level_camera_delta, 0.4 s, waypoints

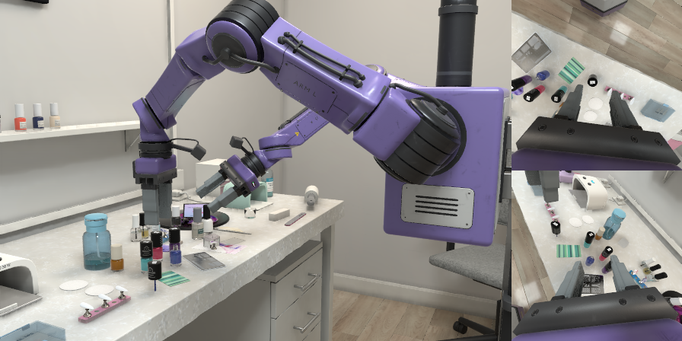R -116 262 1212, -79 57 -23, -54 -46 71, 50. L -200 255 1019, 1 100 -1, -25 -1 -97, 50. Camera 423, 0 16 99, 100 0 0

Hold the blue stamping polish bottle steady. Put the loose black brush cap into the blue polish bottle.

R475536487454551512500 L488546511501495501500
